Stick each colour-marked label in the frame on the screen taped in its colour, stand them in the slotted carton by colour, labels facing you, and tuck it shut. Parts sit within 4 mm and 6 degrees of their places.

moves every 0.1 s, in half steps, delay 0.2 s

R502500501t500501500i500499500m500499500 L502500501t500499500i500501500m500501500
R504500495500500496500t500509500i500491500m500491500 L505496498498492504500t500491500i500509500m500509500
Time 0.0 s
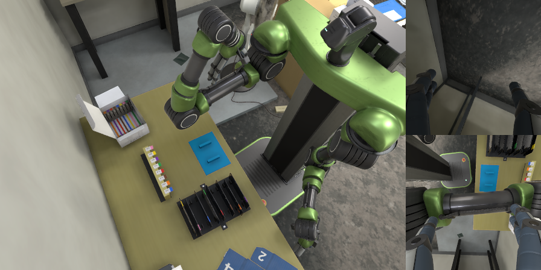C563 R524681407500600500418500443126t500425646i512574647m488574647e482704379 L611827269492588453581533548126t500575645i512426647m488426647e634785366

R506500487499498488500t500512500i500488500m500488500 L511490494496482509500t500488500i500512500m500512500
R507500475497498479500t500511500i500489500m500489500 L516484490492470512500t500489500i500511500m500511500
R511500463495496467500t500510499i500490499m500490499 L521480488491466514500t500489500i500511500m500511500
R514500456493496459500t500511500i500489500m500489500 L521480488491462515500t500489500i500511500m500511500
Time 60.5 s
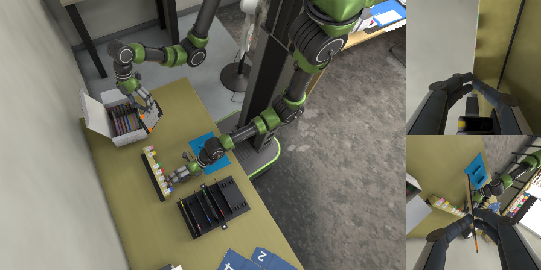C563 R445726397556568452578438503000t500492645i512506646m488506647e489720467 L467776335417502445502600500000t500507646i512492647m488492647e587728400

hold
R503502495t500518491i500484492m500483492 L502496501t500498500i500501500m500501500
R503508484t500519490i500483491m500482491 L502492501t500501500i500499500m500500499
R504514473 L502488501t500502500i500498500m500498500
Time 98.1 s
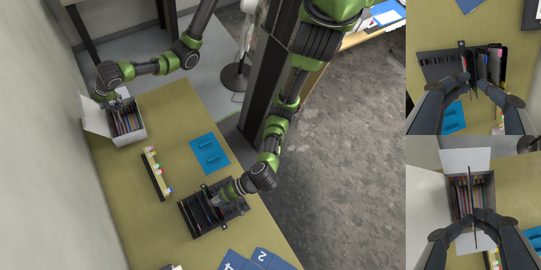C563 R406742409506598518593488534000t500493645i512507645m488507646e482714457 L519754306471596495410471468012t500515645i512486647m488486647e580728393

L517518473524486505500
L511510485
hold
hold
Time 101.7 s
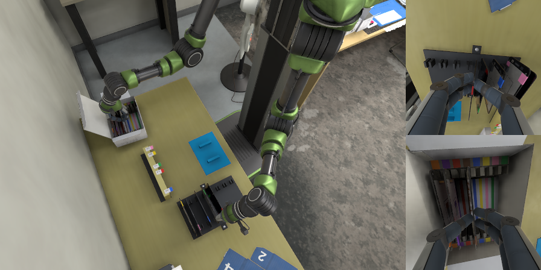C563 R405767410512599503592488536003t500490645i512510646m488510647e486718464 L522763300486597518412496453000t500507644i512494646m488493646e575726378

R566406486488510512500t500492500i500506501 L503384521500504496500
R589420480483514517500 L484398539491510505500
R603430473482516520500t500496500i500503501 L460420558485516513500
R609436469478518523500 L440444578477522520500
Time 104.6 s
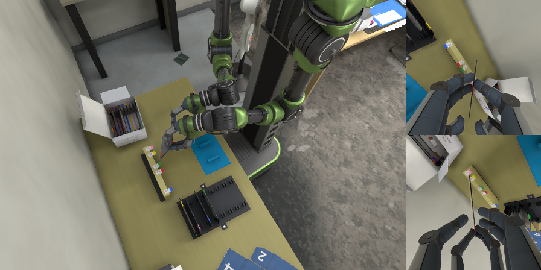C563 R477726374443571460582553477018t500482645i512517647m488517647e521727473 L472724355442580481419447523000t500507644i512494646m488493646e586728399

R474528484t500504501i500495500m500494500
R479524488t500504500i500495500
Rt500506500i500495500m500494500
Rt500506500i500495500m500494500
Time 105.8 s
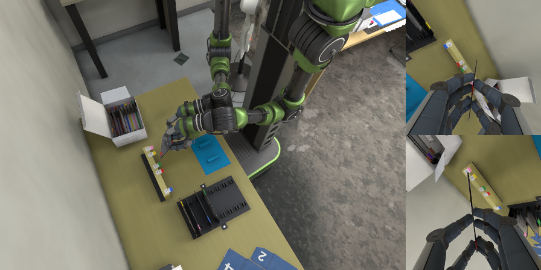C563 R471732370442571460581553476000t500492644i512507646m488507646e520727471 L472724355442579481419446523000t500507644i512494646m488494646e586728399

Lt500501500i500499500m500498500
Lt500503500i500497500m500497500
Lt500503499i500497499m500497499
Lt500505500i500494500m500494500
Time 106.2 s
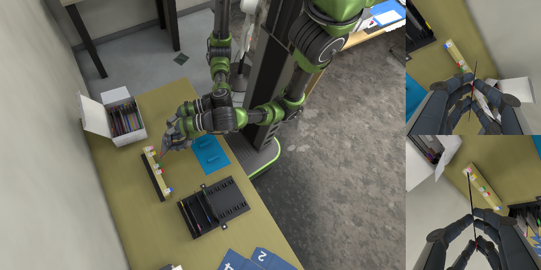C563 R471732370442571460581553476000t500492644i512507646m488507646e520727471 L472724355442579481419446523001t500510645i512492647m488491647e586728399

Lt500505501i500495500m500495500
Lt500503501
hold
Lt500501500i500499500
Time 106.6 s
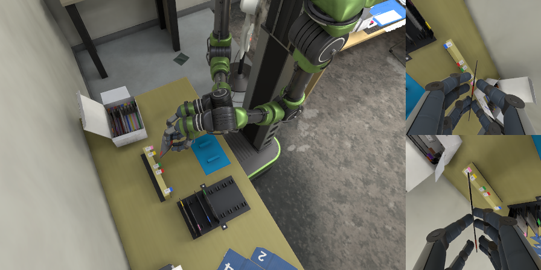C563 R471732370442571460581553476000t500492644i512507646m488507646e520727471 L472724355442580481419446523012t500515645i512486646m488486647e586728399

L505494503
L511488505
R499498506 L517480506496502498500
R495498515 L523474506492504498500
R485498533 L525474503486506496500
R473498554501500498500 L525480498478510494500
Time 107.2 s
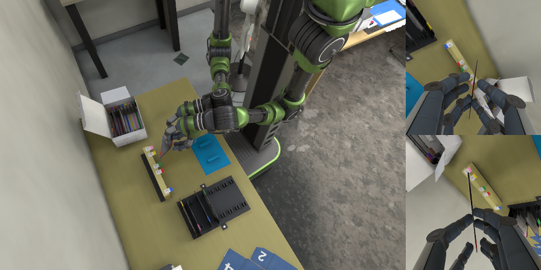C563 R471732370442571460581553476000t500492644i512507646m488507646e520727471 L474723356443580481419447524013t500515645i512486647m488486647e587728400

R464498569500500496500 L521492492471514491500
R461496574500498491500 L518502489463516489500
R461496570499498488500 L515510487459520490500
R464494563499496484500 L513516486455520488500
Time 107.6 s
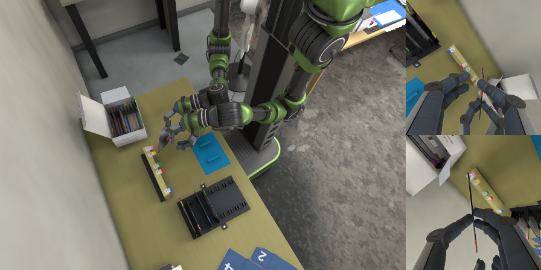C563 R468732377443571460582552477000t500492644i512507646m488507646e520728477 L477720355444579476419452533013t500515645i512486647m488486647e588728400

R466494555498496481500 L511518485455522488500
R469494547499496478500 L510520487456522486500
R471492539498494475500 L510522489455522488500
R474492532498494471500 L509524491455520488500
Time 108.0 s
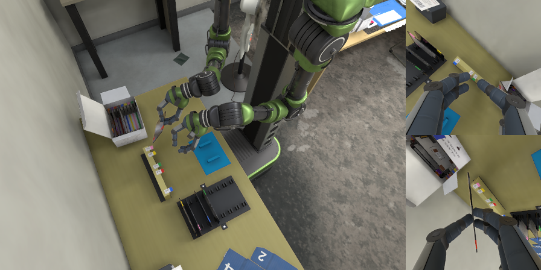C563 R461731388451576458587544478000t500492644i512507646m488507646e520728486 L479723352445574462421470554013t500515645i512486647m488486647e590728402

R476492524497492468500 L507526490455520488500
R478490519496492465500 L506526492455522488500
R478490514497492463500 L505528494456522486500
R479490512498492462500 L504530495456522486500
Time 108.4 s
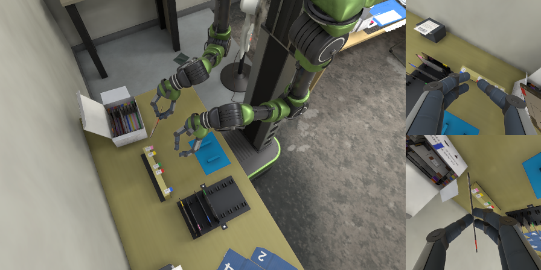C563 R457731393466583456594528481000t500492644i512507646m488507646e519728486 L480726350445567450427491567013t500515645i512486647m488486647e593727403

R480490510498492462500 L503532495453520487500
R482492511498490462500 L502532496455522488500
R479492512497490463500 L501532498455522488500
R479492512497490463500 L500534500455522488500
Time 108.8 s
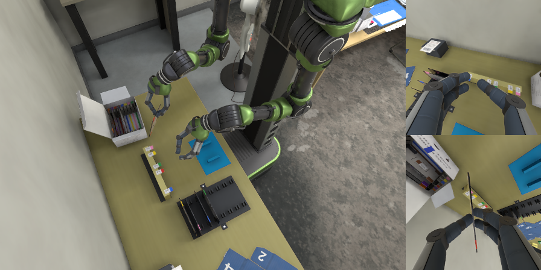C563 R454729394487588453599507485000t500492644i512507646m488507646e515728480 L481731348443557441436514575013t500515645i512486647m488486647e597727404

R479492512498492462500 L500536500455522488500
R479492512498492462500 L497538501455520488500
R479492512496492461500 L497538503453520487500
R479492512496492461500 L496540505453522487500
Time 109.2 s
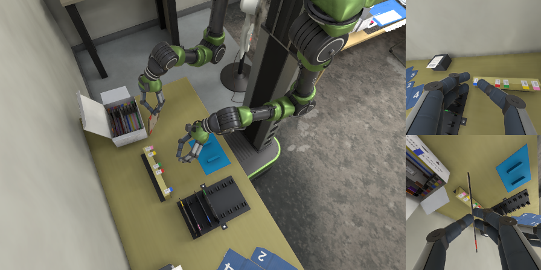C563 R451729396505588452599489490000t500492644i512507646m488507646e510727476 L480736348440547435446535576013t500515645i512486647m488486647e600726405

R479492512496492461500 L495542506455522488500
R479492512498490462500 L495542506456522486500
R480492510498490462500 L492544507456520486500
R480494510498490462500 L490546508455522488500
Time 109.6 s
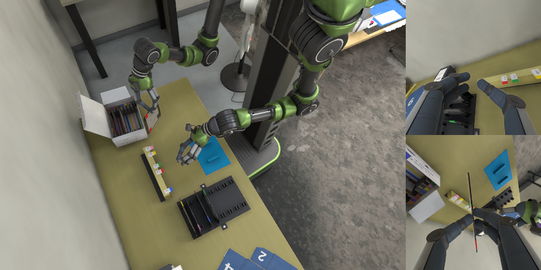C563 R447728398529582451593464495000t500492644i512507646m488507646e499724471 L479743348434532432459560569013t500515645i512486647m488486647e603725405

R482494511497492463500 L489548510455522488500
R483494512497492468500 L489548510455522488500
R487494509498494477500 L488548512455522488500
L487550514455522488500
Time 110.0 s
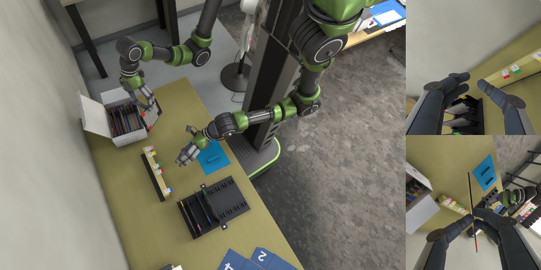C563 R445727399547575452585447500000t500492644i512507646m488507646e493722469 L477750349429522434470576557013t500515645i512486647m488486647e604725405

R498496504499500493500 L486552516455520488500
L485554517455520488500
L483552517458520487500
R502500501500500500500t500514493m500486493 L484548515461520489500
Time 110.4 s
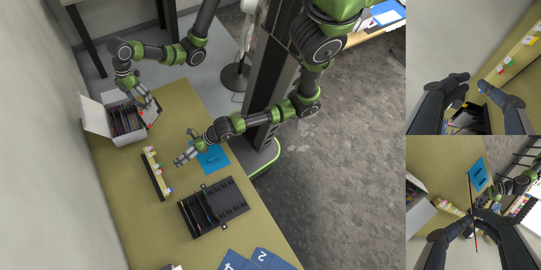C563 R443726400555569453579439503000t500492644i512507646m488506646e489720468 L475758351422511438482591538013t500515645i512486647m488486647e604725404

L488536512469516490500
L494522508
R502498501
hold
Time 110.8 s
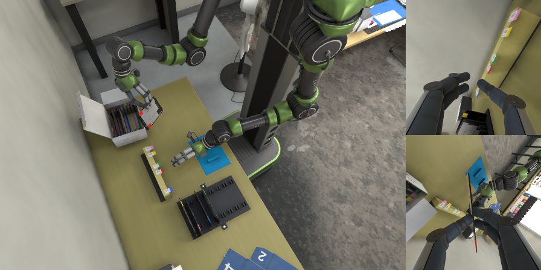C563 R443726400556568453578438503000t500492644i512507646m488506646e489720468 L472765353416503446491598519013t500515645i512486647m488486647e602726402

hold
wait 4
L503498499
hold
hold
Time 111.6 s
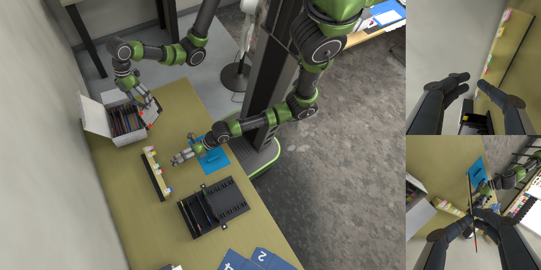C563 R443726400556568453578438503000t500492644i512507646m488506646e489720468 L471767354415502447493599515013t500515645i512486647m488486647e601726402

L502500501
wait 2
L493508497495500497500
L485518495489500495500
L472532489483502490500
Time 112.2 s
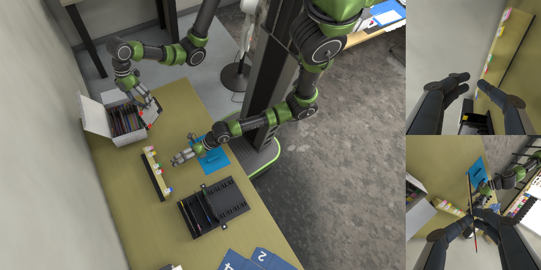C563 R443726400556568453578438503000t500492644i512507646m488506646e489720468 L472767354415502447493599515013t500515645i512486647m488486647e601726402

L465542486479502488500
L458540485481502489500
L460532486485502491500
L467520487
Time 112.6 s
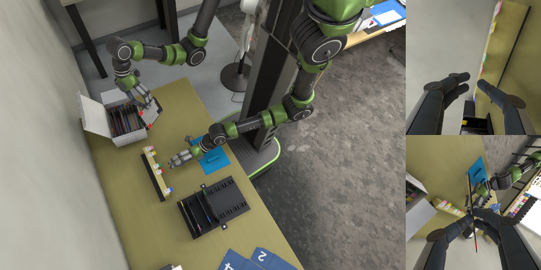C563 R443726400556568453578438503000t500492644i512507646m488506646e489720468 L468771352415501447497600507013t500515645i512486647m488486647e596727400

L472508489495500496500t500496500i500504500m500505500
L479502493i500505500
L486500496t500496500i500505500m500506500
Lt500495500i500505500m500506500
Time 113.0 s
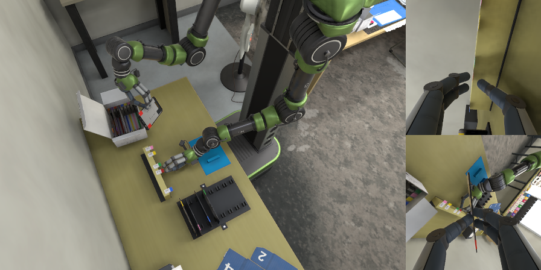C563 R443726400556568453578438503000t500492644i512507646m488506646e489720468 L462775350415501448501600501012t500515645i512486647m488486647e588728398

Li500505500m500506500
Lt500495500i500505500
Lt500499500i500501500m500502499
Lt500498498i500502498m500503498
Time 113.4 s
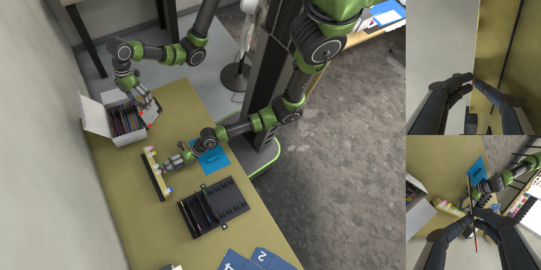C563 R443726400556568453578438503000t500492644i512507646m488506646e489720468 L460776349415502448502600501000t500509645i512492647m488493647e586728398

Lt500498498i500502498
Lt500496499i500504499m500504499
hold
R503502493t500517491i500486493m500483491 L504496502t500498500i500502500m500502500
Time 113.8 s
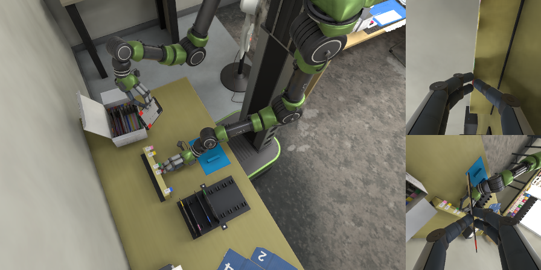C563 R443726400556568453578438503000t500492644i512507646m488506646e489720468 L460776349415502448502600501000t500509645i512493646m488494647e586728398

R505508480t500518491i500485493m500482491 L502492501t500501499i500500499m500500499
R505514469i500485492 L502488501t500502499i500498499m500498499
R504518462 L502482501t500504499i500496499m500497499
R506518459 L511474505t500504500i500495500m500495500
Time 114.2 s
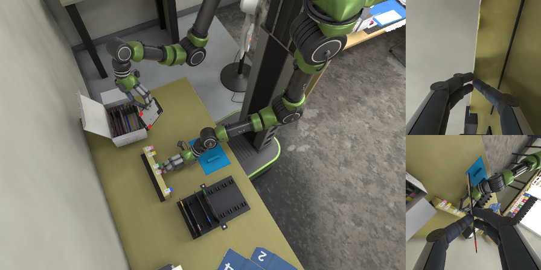C563 R443727398556568453578438503000t500492644i512506646m488506646e489720467 L460775349415502448502600501000t500509645i512493647m488494647e586728398

R507518457 L523466508t500506500i500494500m500493500
R507518457 L535458514503498503500t500506501
R507520457 L542452519507494510500t500505500
R504520458 L541448521514490517500t500504501
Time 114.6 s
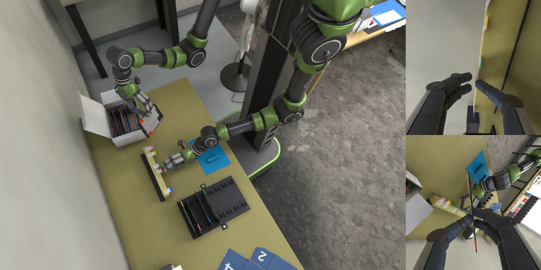C563 R444730392556568453578438503000t500492644i512506646m488506646e489719465 L461772349415502448502600501007t500513645i512488646m488490646e589728399

R504520458 L537446520519486526500
R504518458 L532444517523484531500
R506520459 L529444518524482533500
R507520457 L529446518527480532500
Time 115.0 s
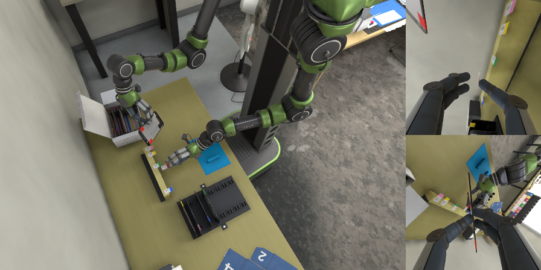C563 R444733385556568453578438503000t500492644i512506646m488506646e488719462 L467764352417499444494600507015t500519646i512486646m488486646e597727400

R506520459 L529444518526480534500t500499500
R504520458 L529444518526480534500
R504518458 L527444517526482534500t500498499
R504518458497500501500 L526446519526482534500
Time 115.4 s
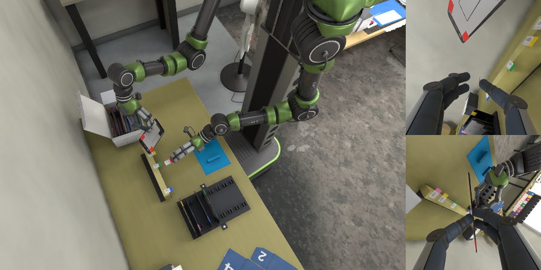C563 R445737377556568453578438503000t500492644i512506646m488506646e488717459 L473754355426493434472594521016t500519646i512486646m488486646e604725399

R506518459 L527444517527482532500
R507520457 L527444517527480532500t500499500
R506518459 L529446518527480532500
R510516460 L525450518525482531500
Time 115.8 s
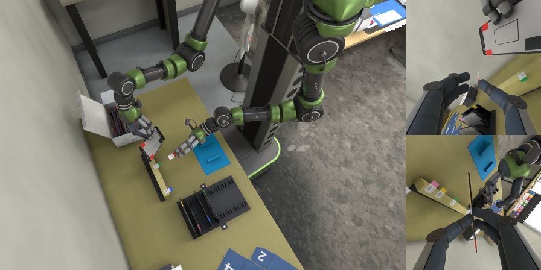C563 R446741370556568453578438503000t500492644i512506646m488506646e487716455 L477745358435491425453583530014t500517645i512486646m488486646e608724397

R514510465 L519456516521484530500
R522502471 L509466513518486524500t500505500i500496500m500495500
R532490478 L498480510514488517500
R544478485 L485494508509492513500t500506500m500496500
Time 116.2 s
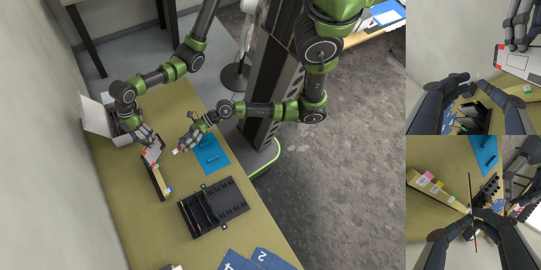C563 R447743364556568452578438503000t500492644i512506646m488506646e487714452 L481737360444491418437569536013t500516645i512486646m488486646e609724395

R554468494 L475508506
R554464497 L474512503
R547468500497496501500
R538474498494490504500 L493504501501502498500
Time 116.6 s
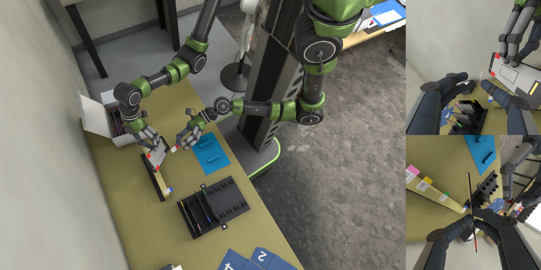C563 R454740361555568452579438503000t500492644i512506646m488506646e491715452 L478737361448492415431563536024t500523645i512482646m488482646e605725394

R530476496490484508500 L497502501503506497500t500499500
R527480495484476510500 L500500500503508497500t500499500
R524480496481472513500 L502498501504508495500t500498501
R523484498478468514500 L503498499504508495500
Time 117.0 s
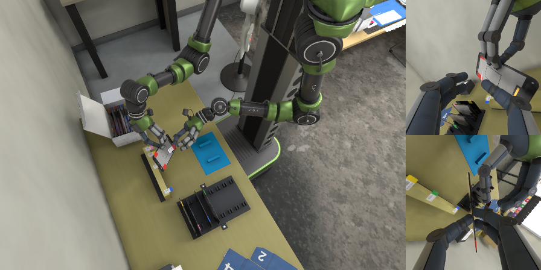C563 R460736360556568453580440508000t500492644i512506646m488506646e492716453 L477738361447493415432563537024t500523645i512482646m488481646e604725395

R521484499476464518500 L501496498506510496500
R518486499476464518500 L501498498506510496500t500499500
R515488500476462519500 L500498500507510494500
R513490500476464518500 L502498501507510494500
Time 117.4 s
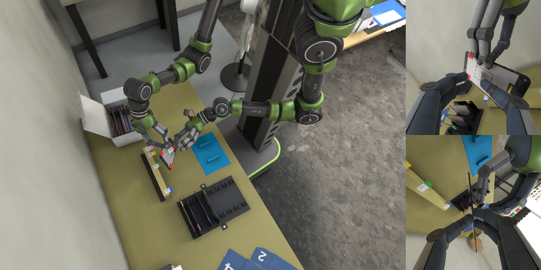C563 R464733360559568456581450531000t500492644i512506646m488506646e494718454 L477738360443497418435563543022t500521646i512482646m488481646e607725396

R511492501477466516500 L502498501506508496500
R506494501481474513500 L502498501503508497500
R504496502488484508500
Lt500499499
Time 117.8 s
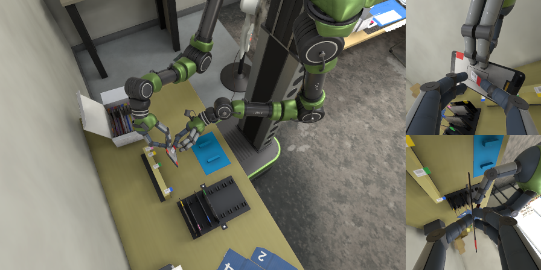C563 R466732359561568459577462551000t500492644i512506646m488506646e495718455 L477738360439501421439563548022t500521646i512482646m488481646e608724397

hold
hold
hold
hold
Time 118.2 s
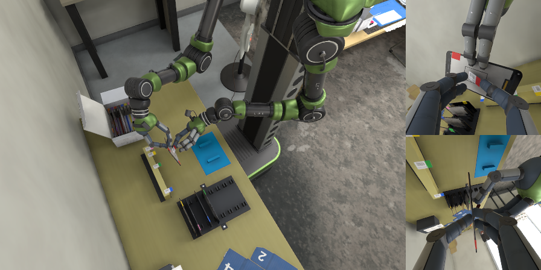C563 R466732359561568459575467558000t500492644i512506646m488506646e495718456 L476738360437502422441563550021t500520645i512482646m488481646e608724397

Lt500501500
L501498503
hold
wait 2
R504496502497492505500 L501498503503502499500
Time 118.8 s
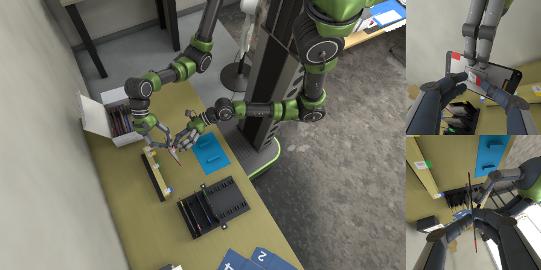C563 R466732359561568459575467558000t500492644i512506646m488506646e495718456 L476738360437502422441563550022t500521645i512482646m488481646e608724397

R507494503495484511500
R512494503493476515500 L502498501503504497500
R514494504491474515500 L502498501503506497500
R512494503488474516500 L502498501503506497500t500501500
R511494505487474514500 L502498501503506497500t500501501
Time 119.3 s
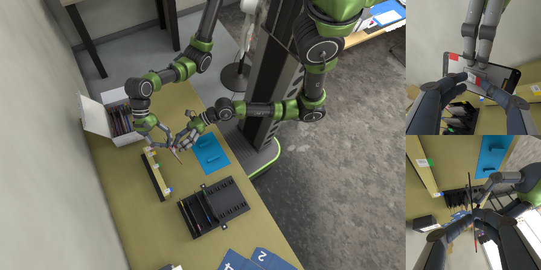C563 R467731360561570463571473565000t500492644i512506646m488506646e495718455 L476738360436504423442563552022t500521645i512482646m488481646e609724398

R508494506486478511500 L502498501503506497500
R506496505490482508500 Lt500500501
R505496504493488506500 L500498500503504499500
R504498502495492502500 Lt500502500i500497500m500498500
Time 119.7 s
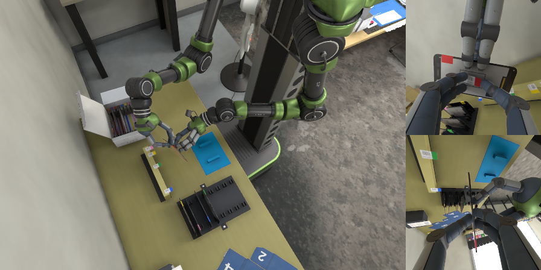C563 R468731360560572466563483576000t500492644i512506646m488506646e495719456 L476738360434507426445563555023t500522646i512482646m488481646e609724399

R504496502
Lt500503500i500497501
R504496502500498500500
R504496502 Lt500500499i500498501m500499500
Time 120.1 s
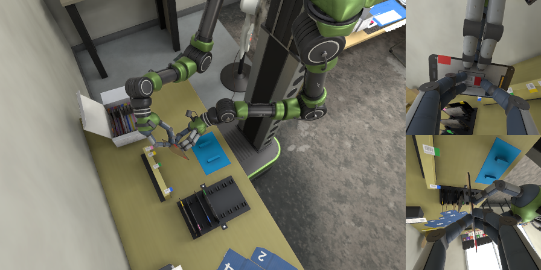C563 R469730360561572467560486579000t500492644i512506646m488506646e495719456 L476738360433508427446562556025t500522646i512480646m488480646e610724399

hold
L502500501
Lt500499500
hold
